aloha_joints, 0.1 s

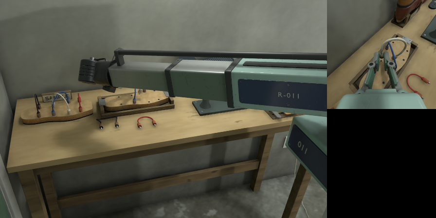R joints 45 77 143 178 -56 -86 103, 447 -664 95, -62 -55 -56, -66 75 0, 11. Torso joints 704. Camera 622 396 713, -23 -79 -57, -96 27 2
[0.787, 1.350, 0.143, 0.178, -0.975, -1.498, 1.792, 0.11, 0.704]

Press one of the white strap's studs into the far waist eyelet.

[0.787, 1.332, 0.145, 0.180, -0.976, -1.488, 1.806, 0.00, 0.704]
